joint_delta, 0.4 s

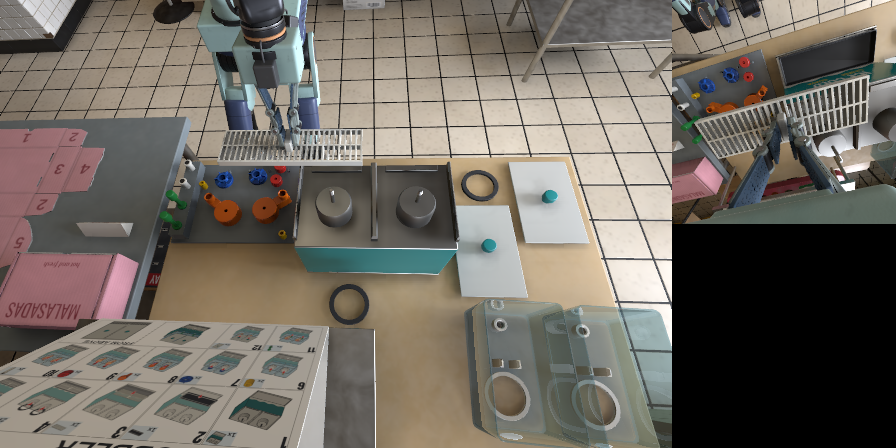R joints -20 18 6 106 -9 46 32, 493 189 291, 19 -1 -98, 0 100 0, 13. Torso joints 348. Base. Camera 905 336 780, -41 -8 -91, -4 100 -7

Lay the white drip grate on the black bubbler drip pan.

R372522517486455503673487 B500500500
